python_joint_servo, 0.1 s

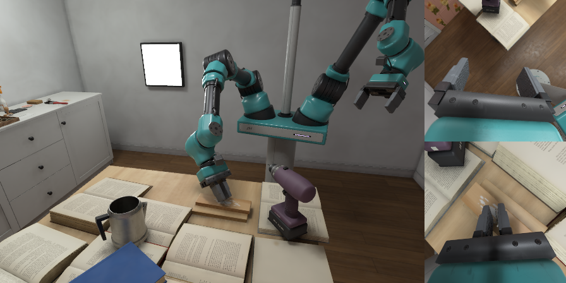R joints -7 67 60 33 32 98, 832 -35 88, 36 62 -70, 86 -50 0, 14. L joints 10 7 117 25 24 99, 522 355 343, 57 -36 -74, -66 -74 -15, 94. Camera 1442 225 572, -82 -40 -40, -43 90 -2
right.servo_j([-0.125, 1.175, 1.050, 0.577, 0.561, 1.714])
right.gripper.move(0.014)
left.servo_j([0.168, 0.127, 2.040, 0.441, 0.425, 1.725])
left.gripper.move(0.094)

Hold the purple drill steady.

pass
